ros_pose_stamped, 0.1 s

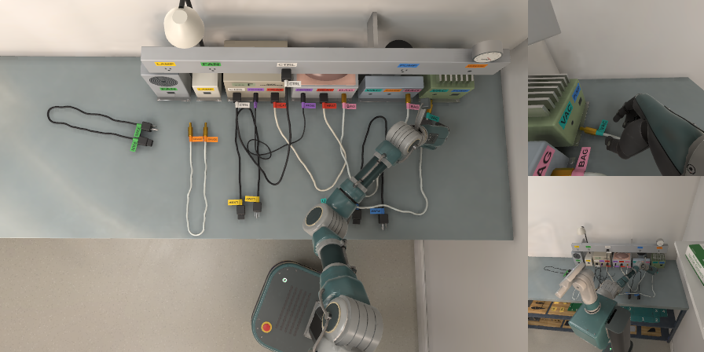R -57 -786 901, 2 -58 -81, -100 -5 0, 18, tips 15 24 124, 15 70 125, 6 44 74, -10 40 66, -21 39 59. Base. Camera 304 -279 2125, 5 -13 -99, -93 -38 0
pose: {position: {x: -0.0574, y: -0.7864, z: 0.9012}, orientation: {x: 0.688, y: -0.657, z: 0.221, w: 0.214}}
gripper: {position: 0.0176}
thumb: {thumb_x: 0.0153, thumb_y: 0.0243, thumb_z: 0.1238}
index: {index_x: 0.0152, index_y: 0.0701, index_z: 0.1255}
middle: {middle_x: 0.0065, middle_y: 0.0437, middle_z: 0.0744}
ring: {ring_x: -0.0098, ring_y: 0.0399, ring_z: 0.0659}
little: {little_x: -0.0211, little_y: 0.0392, little_z: 0.0593}
base: {forward: 0.0000, left: 0.0000, turn_left: 0.000}

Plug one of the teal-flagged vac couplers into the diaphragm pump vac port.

pose: {position: {x: -0.0578, y: -0.7917, z: 0.8982}, orientation: {x: 0.689, y: -0.656, z: 0.219, w: 0.217}}
thumb: {thumb_x: 0.0152, thumb_y: 0.0235, thumb_z: 0.1239}
index: {index_x: 0.0154, index_y: 0.0704, index_z: 0.1255}
middle: {middle_x: 0.0064, middle_y: 0.0436, middle_z: 0.0744}
ring: {ring_x: -0.0099, ring_y: 0.0400, ring_z: 0.0660}
little: {little_x: -0.0204, little_y: 0.0393, little_z: 0.0586}
